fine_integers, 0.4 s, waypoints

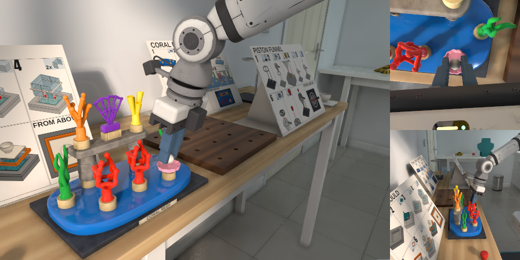R 517 137 929, 26 5 -96, 16 -99 0, 19. Base. Camera 164 491 1161, 60 -73 -34, -77 -64 4
51706,13701,92927,-30774,-2549,-4180,1875,0,0,0

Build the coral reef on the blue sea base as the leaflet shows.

51732,13676,92188,-30773,-2548,-4180,1486,-9,0,0
